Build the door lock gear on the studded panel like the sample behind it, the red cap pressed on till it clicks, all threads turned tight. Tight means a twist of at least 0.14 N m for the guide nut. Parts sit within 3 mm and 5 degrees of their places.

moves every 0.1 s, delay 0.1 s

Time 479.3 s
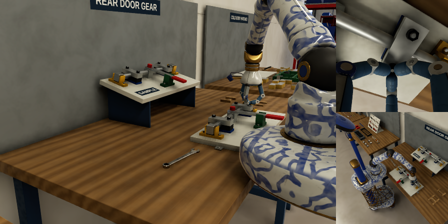C515 R588575557500600499574500567008t500489632i510506632m489506632e580469489

R499501500500555500500e487503500
R499501501500556500500
R499501501500556500500
R499501501500555500500
R499501501500555500500
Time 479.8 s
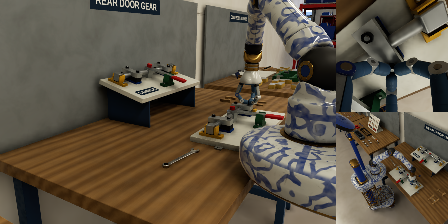C515 R588575557500600499596500471008t500489632i510507632m489506632e572471489

R499501501500555500500
R499501500500555499500i492494494m511495492
R499501500500556499500
R499501500501552500500
R499501500501532500500
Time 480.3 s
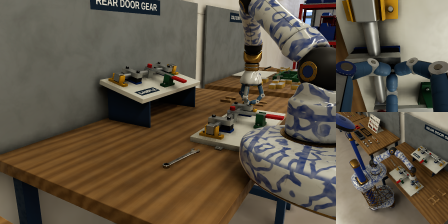C515 R588575557500600499524499403008t500489632i511507632m490506632e564475489

R499501500500512500500
hold
hold
R499501500499498500500t500504497i493496496m508496494
R499501500499496500500t500501499i498498499m503499498
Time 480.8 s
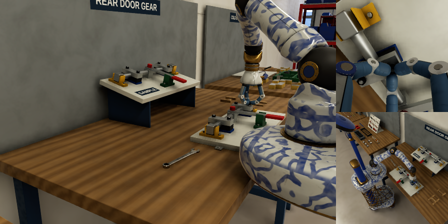C515 R588575557500600500504500400008t500489632i511507632m490506632e563476489

R499501500500493500500t500499500i501500500m499500500
R499501500500486500500t500498500i501501500m499501500
R500501500500469500500t500497500i502501500m497501500
R500501500500454500500t500497500i502501500m497502500
R500500500500446500500t500497500i503501500m496502500
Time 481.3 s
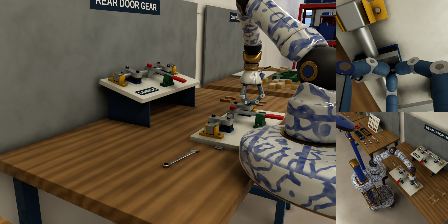C515 R588575557500600500538500407012t500487632i513508632m488507632e566474489

R500500500500445500500i503501500
R500500500500445500500i502501500
R500500499500445500500t500499500i501500500
R500499499499445500500i499500500
R500499500500444500500t500498501i499500500
